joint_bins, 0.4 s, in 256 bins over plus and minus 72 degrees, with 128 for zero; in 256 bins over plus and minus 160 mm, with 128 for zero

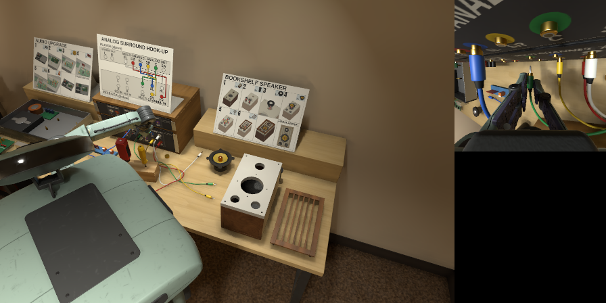R joints 7 104 89 91 -71 -95 -32, 685 -437 918, 55 1 -83, -75 -42 -50, 11. Torso joints 607. Base. Camera -506 -9 1921, 56 -47 -68, -64 -76 1

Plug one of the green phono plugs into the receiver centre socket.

130 127 129 125 129 129 129 1 128 128 128 128
